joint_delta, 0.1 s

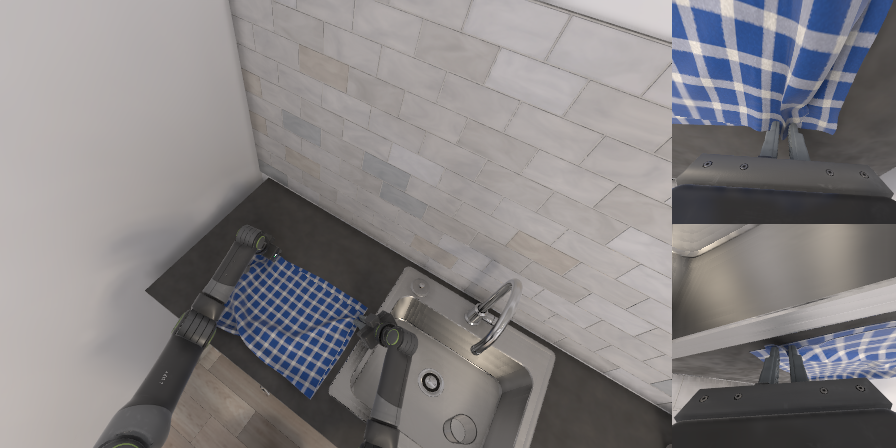R joints 54 -7 46 37 -75 -60, 689 65 188, 18 64 -74, -97 26 0, 13. L joints 48 32 49 28 -81 -6, 712 448 188, 34 2 -94, -5 100 0, 13. Torso joints 760. Camera 313 -25 1267, 49 28 -83, 56 -83 6

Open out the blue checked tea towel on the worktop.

R501500499499500501514 L500499498500501499514
